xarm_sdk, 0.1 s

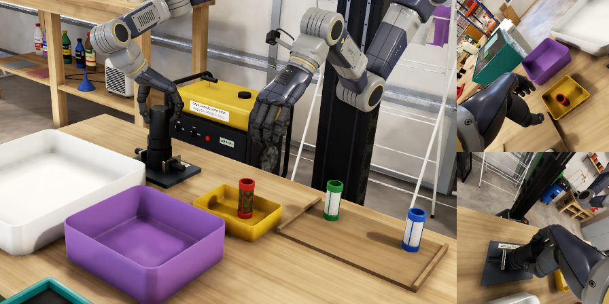R 507 -280 945, -1 0 -100, -85 53 1, 42, tips 14 20 124, 21 77 125, 4 77 125, -13 73 121, -28 75 109. L 577 59 1008, 0 -1 -100, -97 23 0, 56, tips 15 -11 125, 21 -83 126, 3 -82 126, -13 -83 122, -27 -84 109. Base. Camera 1532 510 1429, -79 -45 -41, -51 86 5
right.set_servo_cartesian([506.6, -280.2, 944.7, 179.7, -0.1, -122.3])
right.set_gripper_position(370)
right.move_thumb(14.0, 20.1, 123.9)
right.move_index(21.1, 76.9, 125.5)
right.move_middle(3.6, 77.0, 125.2)
right.move_ring(-12.6, 73.0, 121.3)
right.move_little(-28.0, 75.2, 109.1)
left.set_servo_cartesian([577.0, 59.2, 1007.6, 180.0, -0.4, -103.2])
left.set_gripper_position(499)
left.move_thumb(14.7, -11.1, 124.6)
left.move_index(21.2, -82.7, 126.1)
left.move_middle(3.4, -82.3, 125.5)
left.move_ring(-12.6, -82.5, 121.5)
left.move_little(-27.4, -84.5, 109.0)
base.move(0.0, 0.0, 0.0)

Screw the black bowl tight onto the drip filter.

right.set_servo_cartesian([504.9, -279.4, 944.8, 179.9, 0.3, -146.3])
right.set_gripper_position(236)
right.move_thumb(18.9, 54.5, 113.0)
right.move_index(20.0, 54.7, 120.5)
right.move_middle(3.8, 64.0, 122.2)
right.move_ring(-12.6, 70.1, 121.3)
right.move_little(-28.0, 72.2, 109.1)
left.set_servo_cartesian([576.3, 59.0, 1007.9, 180.0, -0.4, -103.2])
left.set_gripper_position(502)
left.move_thumb(14.8, -11.2, 124.7)
left.move_little(-27.4, -84.6, 109.0)
